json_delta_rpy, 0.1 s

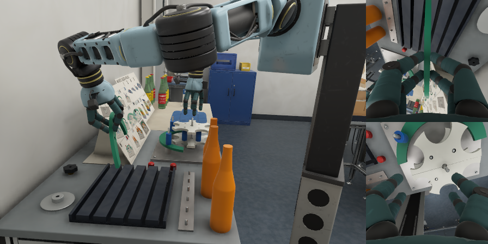R 395 -40 175, 2 0 -100, 20 -98 0, 78, tips 19 -46 131, 19 48 131, -19 48 131, -19 -47 131. L 436 384 206, -3 -39 -92, 77 58 -27, 3, tips 18 10 130, 19 -9 131, -19 -10 130, -19 10 130. Base. Camera -78 879 426, 47 -83 -29, -86 -50 4

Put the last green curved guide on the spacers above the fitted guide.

{"right": {"position": {"x": 8.9, "y": 18.5, "z": 6.6}, "rotation": {"roll": 0.0, "pitch": 0.3, "yaw": -4.0}, "grip": 0.50, "thumb": {"thumb_x": 0.0, "thumb_y": 2.4, "thumb_z": 0.1}, "index": {"index_x": 0.0, "index_y": -2.5, "index_z": 0.0}, "middle": {"middle_x": 0.0, "middle_y": -1.9, "middle_z": 0.0}, "ring": {"ring_x": 0.0, "ring_y": 2.3, "ring_z": 0.0}}, "left": {"position": {"x": -4.0, "y": -12.3, "z": -0.6}, "rotation": {"roll": -2.2, "pitch": 2.7, "yaw": 2.1}, "grip": 0.00}}
